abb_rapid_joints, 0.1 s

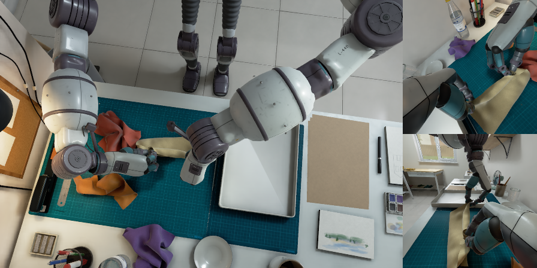R joints 62 22 -39 55 89 -89 -50, 729 -120 84, -46 17 -87, 29 96 4, 0, tips 22 51 151, 30 70 154, 6 69 153. L joints 92 27 -98 81 74 -66 49, 729 43 109, -45 5 -89, -88 16 46, 0, tips 22 -50 152, 30 -68 154, 6 -66 153. Torso joints 529. Base. Camera 924 78 1038, -29 -3 -96, -14 99 1
T_ROB_R: MoveAbsJ [62.3,22.0,-38.9,55.4,88.9,-88.7,-49.6], vmax, fine, tool0;
T_ROB_R: g_MoveTo 0.0;
T_ROB_R: Set_thumb [22.1,51.2,151.4];
T_ROB_R: Set_index [29.6,69.9,153.9];
T_ROB_R: Set_middle [6.1,69.3,153.3];
T_ROB_L: MoveAbsJ [92.4,27.5,-98.3,80.9,73.8,-66.3,48.7], vmax, fine, tool0;
T_ROB_L: g_MoveTo 0.0;
T_ROB_L: Set_thumb [21.7,-50.2,151.9];
T_ROB_L: Set_index [30.4,-68.2,154.3];
T_ROB_L: Set_middle [5.8,-66.3,152.5];
Set_torso [528.7];
Set_base [0.0,0.0,0.0];

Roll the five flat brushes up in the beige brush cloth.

T_ROB_R: Set_thumb [22.5,57.1,149.3];
T_ROB_R: Set_index [29.0,64.0,151.9];
T_ROB_R: Set_middle [6.2,68.4,152.4];
T_ROB_L: MoveAbsJ [92.4,27.5,-98.3,81.0,73.8,-66.3,48.7], vmax, fine, tool0;
T_ROB_L: g_MoveTo 0.2;
T_ROB_L: Set_thumb [22.8,-57.7,149.3];
T_ROB_L: Set_index [29.7,-62.1,152.0];
T_ROB_L: Set_middle [5.8,-66.6,152.6];
Set_base [0.1,0.2,0.0];
